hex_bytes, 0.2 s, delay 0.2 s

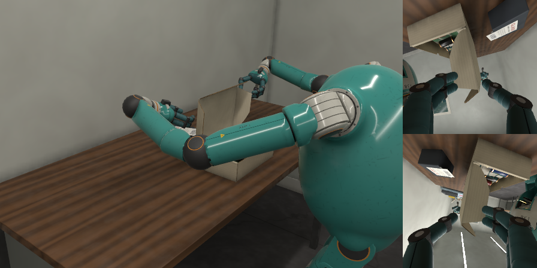R 215 474 1685, -49 34 -80, 87 27 -42, 44, tips 0 -31 146, 12 30 147, -12 30 147. L -43 475 1340, 64 34 69, -63 -28 72, 43, tips 0 31 145, 12 -30 147, -12 -30 146. Base. Camera 704, 1 38 93, 100 -3 0

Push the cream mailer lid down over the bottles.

7E9807835800800800A7B8008008008008008008008008007E77F083C800800800A89800800800800800800800800800800800800
